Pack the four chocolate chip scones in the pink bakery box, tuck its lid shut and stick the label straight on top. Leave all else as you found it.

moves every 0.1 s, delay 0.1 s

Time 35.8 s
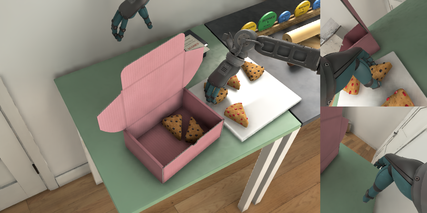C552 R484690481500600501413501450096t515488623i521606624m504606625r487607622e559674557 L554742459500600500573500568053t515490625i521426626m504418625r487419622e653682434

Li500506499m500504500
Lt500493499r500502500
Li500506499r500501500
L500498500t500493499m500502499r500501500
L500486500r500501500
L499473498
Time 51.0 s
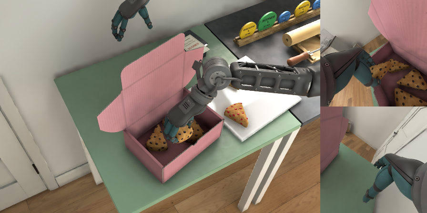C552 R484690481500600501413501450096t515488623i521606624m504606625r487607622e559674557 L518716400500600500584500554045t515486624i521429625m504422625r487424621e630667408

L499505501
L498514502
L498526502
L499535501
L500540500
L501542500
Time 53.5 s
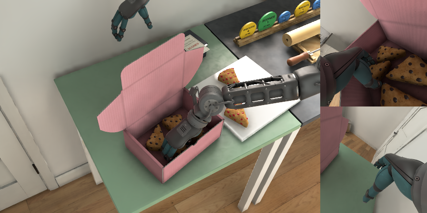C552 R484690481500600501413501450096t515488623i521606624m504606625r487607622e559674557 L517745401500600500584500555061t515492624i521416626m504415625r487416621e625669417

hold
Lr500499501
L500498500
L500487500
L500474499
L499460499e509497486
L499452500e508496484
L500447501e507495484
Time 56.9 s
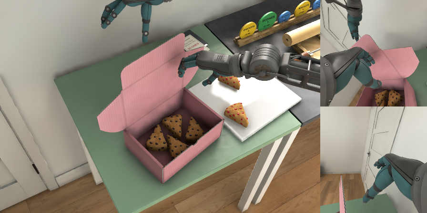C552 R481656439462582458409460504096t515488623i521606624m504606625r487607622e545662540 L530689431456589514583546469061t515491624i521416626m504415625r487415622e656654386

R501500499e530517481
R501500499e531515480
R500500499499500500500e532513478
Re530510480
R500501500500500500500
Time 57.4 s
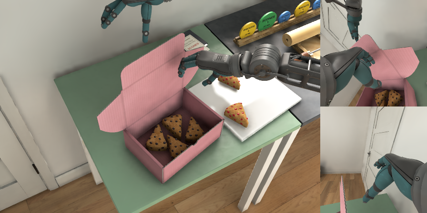C552 R482656439463582458408461505096t515488623i521606624m504606625r487607622e560670530 L530690431457589514583546469061t515491624i521416626m504415625r487415622e656654386

hold
hold
R500499501
B500500501
R499500503 B500499502
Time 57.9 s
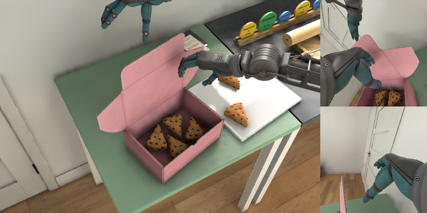C552 R482656439462582458408460505096t515488623i521606624m504606625r487607622e561670529 L530689431456589514583546469061t515491624i521416626m504415625r487415622e656654386

R498500504500501500500 B500499504
R498500507 B501500506
R498500507500502500500 B501501507
R497500509500502500500 B501500509
R496500512500502500500 B500500510
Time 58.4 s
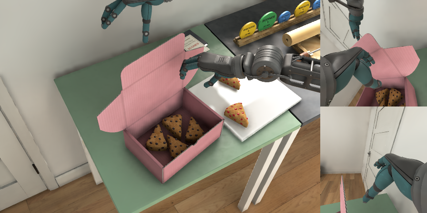C552 R481656439462582458408460505096t515488623i521606624m504606625r487607622e560670529 L532689428456589513584546470061t515491624i521416626m504415625r487415622e659654387

R495500514500502500500 B501500512
R495501514500503500500 B501500513
R494500516500503500500 B501500514
R494500518500503500500 B501500516
R494500519500504500500 B501500517
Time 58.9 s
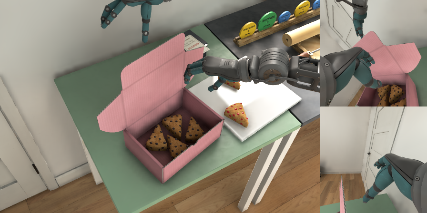C552 R481656440462582458408460505096t515488623i521606624m504606625r487607622e559672529 L535689424456589511585546474061t515491624i521416626m504415625r487415622e664654388

R493500520500504500500 B502500518
R492500521500504500500 B502500519
R493500523500504500500 B502499521
R493500524500504500500 B501499522
R492500525500505500500 B501500522
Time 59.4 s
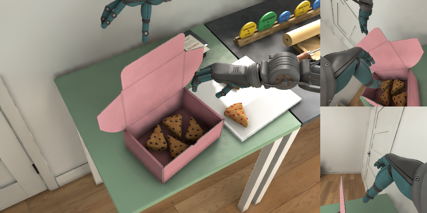C552 R481656440462582458408460505096t515488623i521606624m504606625r487607622e558674528 L540689417455589508587546480061t515491624i521416626m504415625r487415622e671654390

R491500525500505500500 B502500523
R491500526500505500500 B502500524
R490500528500505500500 B502500525
R491500528500505500500e499503516 B502500525
R492501528500505500500e498503516 B502499526
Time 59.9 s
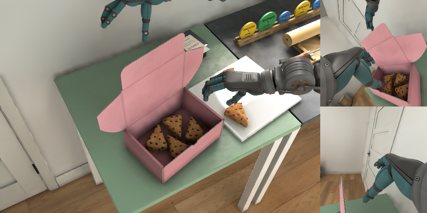C552 R482656440462582458408460505096t515488623i521606624m504606625r487607622e556676528 L548689408454589504588546488061t515491624i521416626m504415625r487415622e680654392

R490500529500505500500 B502499526
R490500529500506500500 B502500527
R491500529500506500500 B502500527
R491500529500506500500 B502499527
R490500531501505500500 B502499527
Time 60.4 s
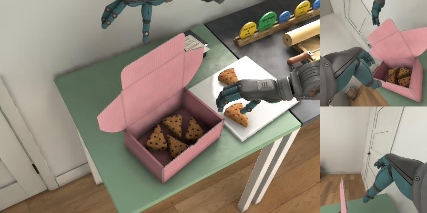C552 R481656440462582458408460505096t515488623i521606624m504606625r487607622e553678528 L556689400454589500589546496061t515491624i521416626m504415625r487415622e689654397

R490500530501505500500 B502499527
R491500528500505500500 B502499527
R491501529500506500500e500502517 B502499527
R491500529500506500500 B502500526
R491500527500505500500 B502500526
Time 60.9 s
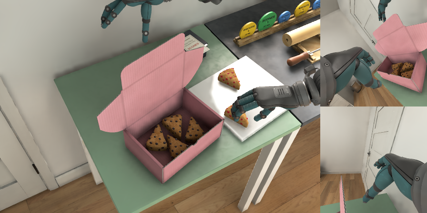C552 R481656440462582458408460505096t515488623i521606624m504606625r487607622e551679528 L565689393454589496589546504061t515491624i521416626m504415625r487415622e698654402

R491500527500505500500 B502499525
R491500527500505500500 B502499525
R491500526500505500500 B502499524
R492500524500505500500 B501499523
R493501524500504500500 B501499523
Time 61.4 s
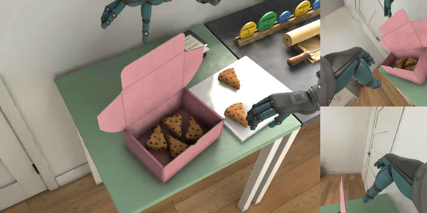C552 R481656439462582458408460505096t515488623i521606624m504606625r487607622e550680528 L574689387455589492588546512061t515491624i521416626m504415625r487415622e706654408

R492500524500504500500 B501500522
R493501521500504500500e501499514 B502499521
R493500520500504500500e500499513 B502499519
R493500520500504500500 B501499518
R494500518500504500500 B501499517
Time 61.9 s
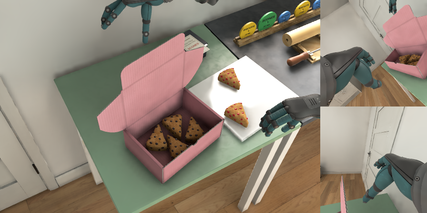C552 R481656439462582457408460505096t515488623i521606624m504606625r487607622e548680528 L582689383456589489587546518061t515491624i521416626m504415625r487415622e712654413

R495500517501503500500 B501499516
R495500515501503500500 B501500514
R495500513500503500500 B501500513
R496501513 B501500512
R496500511500502500500 B500499510
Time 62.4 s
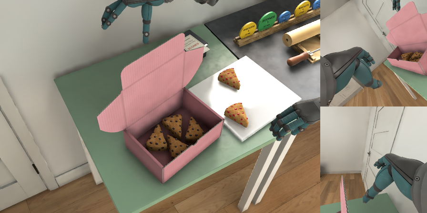C552 R482656439462582458408460505096t515488623i521606624m504606625r487607622e548680528 L588689381456589487586546522061t515491624i521416626m504415625r487415622e716654417

R496499509 B500499508
R498500508500502500500 B500500507
R499500505 B501500506
R499500503 B500500504
R498500503 B500500502
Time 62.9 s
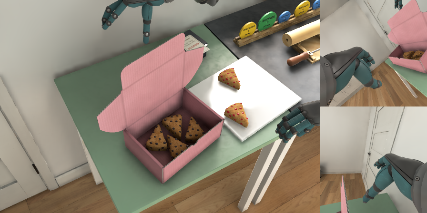C552 R482656439462582458408460505096t515488623i521606624m504606625r487607622e548680528 L590689380457589486586546524061t515491624i521416626m504415625r487415622e718654419

hold
hold
hold
hold
Lt508495501i500494499m500498500
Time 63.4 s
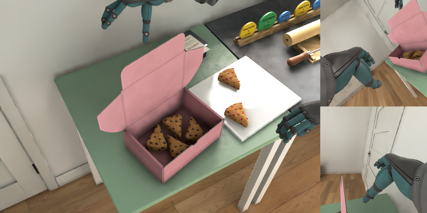C552 R481656439462582458408460505096t515488623i521606624m504606625r487607622e548680528 L590689380457589485586546524061t515491624i521416626m504415625r487415622e718654419

Lt535476497i501482497m500485501r500494500
Lt553453483i504456484m500464498r499478498
Lt546433465i505452476m500446486r497458489
Lt511428454i504464477m501453481r496455482
Lt487446463i502483486m501472483r497464479
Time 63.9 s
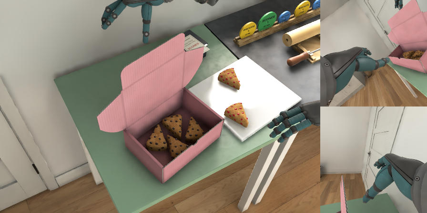C552 R482656439462582458408460505096t515488623i521606624m504606625r487607622e548680528 L590689380457589485586546524047t575425594i525364604m504362615r485375613e718654419

Lt484474482i501492492m501488489
Lt491491494m500492492r499492492
Lt495497499m500495495r499497496
R501501500498502501500 L491502505500503500500
R502502501495504503500 L478505512500508501500m500499499r500499499
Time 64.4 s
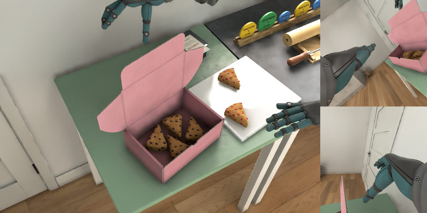C552 R482656439461582457409460506096t515488623i521606624m504606625r487607622e549680528 L590690380457589486586546523030t557396574i526357596m505347602r482356597e717654419

R503504501493506504500 L464507519499513501500
R504504502491508505500e513502509 L457509522499515501500
R504505501489509506500e506499513 L452509525499517501500t501501500
R504505502489509506500e506499512 L451509526500517502500
R503505502490508505500e506500508 L451509525500517502500t499500500
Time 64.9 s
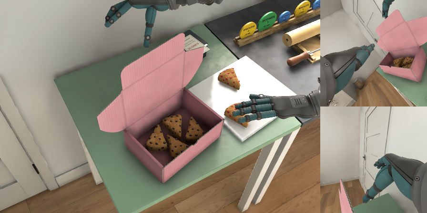C552 R483657440448571451414454524096t515488623i521606624m504606625r487607622e554681533 L568694392452588497588548500030t556396574i526357596m505346602r482355597e700652409

R503504501492507504500e504500504 L452510525500517501500t499500500
R502503500495505503500e500499503 L452510525499517501500
L451510527499517501500
L451510526500517502500
L451509526500517502500
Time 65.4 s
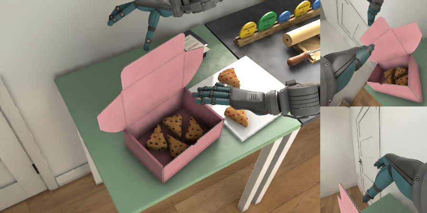C552 R483658440442564450419453534096t515488623i521606624m504606625r487607622e555680534 L544699405452587510583549474030t555396574i526356596m505346602r482355597e673656410

L456509523499515502500
L462507520499513501500
R500500500 L476505512499509500500
L489502506
hold
